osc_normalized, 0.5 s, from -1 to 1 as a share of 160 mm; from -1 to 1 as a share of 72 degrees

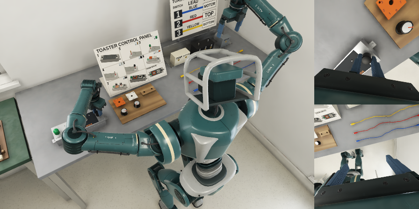R 336 -344 431, 0 0 -100, 0 -100 0, 110. L 452 362 81, 1 0 -100, -84 -54 -1, 27. Base. Camera -277 458 1016, 52 -34 -78, -51 -86 4

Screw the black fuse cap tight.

[0.000, 0.000, 0.000, 0.000, 0.000, 0.000, -1.00, 0.001, 0.001, 0.001, 0.000, -0.001, -0.287, 1.00, 0.000, 0.000, 0.000]
